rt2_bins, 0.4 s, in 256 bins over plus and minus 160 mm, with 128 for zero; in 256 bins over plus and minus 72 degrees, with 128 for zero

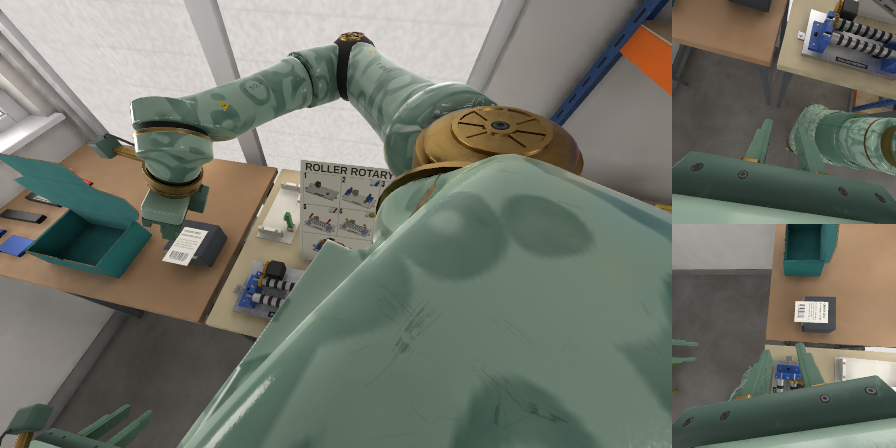R 440 -127 317, 42 26 -87, 55 -83 2, 33. L 339 144 154, 16 -45 -88, -94 -33 0, 32. Base. Head -60 55. Camera 62 -62 670, 29 -49 -82, -86 -50 0

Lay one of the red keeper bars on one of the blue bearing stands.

0 109 42 142 126 131 126 177 128 128 128 128 128 128 181 128 128 128 128 128
